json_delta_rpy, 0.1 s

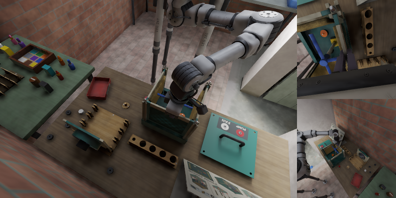R 683 164 227, 0 0 -100, 100 0 0, 7. Base. Camera 975 181 748, -50 -22 -84, -44 90 3

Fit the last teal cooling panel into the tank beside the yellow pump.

{"arm": {"position": {"x": 0.0, "y": 0.0, "z": -3.3}, "rotation": {"roll": 0.0, "pitch": 0.0, "yaw": 0.3}, "grip": 0.18}}
